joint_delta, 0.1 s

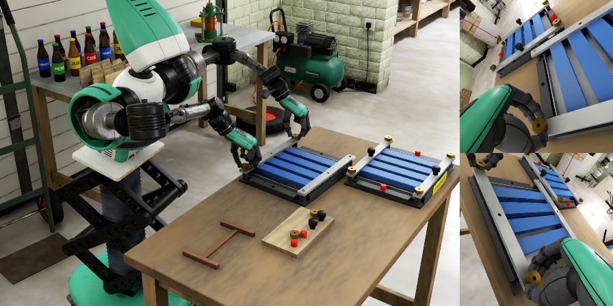R joints 126 28 -107 126 64 -65 84, 438 40 62, 0 0 -100, 92 39 0, 17, tips 16 32 124, 24 63 125, 6 64 125, -10 41 57, -22 41 52. L joints 136 87 -120 127 65 -64 49, 501 317 63, -1 1 -100, -100 -6 1, 18, tips 15 -31 124, 23 -64 125, 6 -63 125, -10 -41 58, -21 -40 52. Torso joints 145. Base. Camera 1131 -1456 940, -40 80 -45, 90 44 0

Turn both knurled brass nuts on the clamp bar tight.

R498409513460529338736485t501519493i498491497m500490496r500501499l500501499 L489527509439680594140485t501482494i499510497m500509497r500500500l500500500 T502 B500500500
